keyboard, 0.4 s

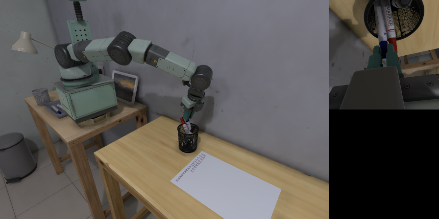R 92 395 722, -18 92 35, -82 5 -56, 13. Camera 548, -2 44 90, 100 4 0

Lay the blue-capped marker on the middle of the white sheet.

> r20 s3 x13
